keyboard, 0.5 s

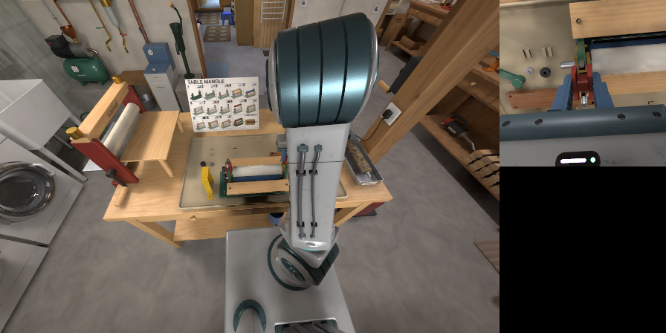R 157 546 437, 0 100 0, -100 -1 -8, 25. Base. Camera 742, 0 81 59, 100 0 0

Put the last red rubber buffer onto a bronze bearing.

> f28 x25
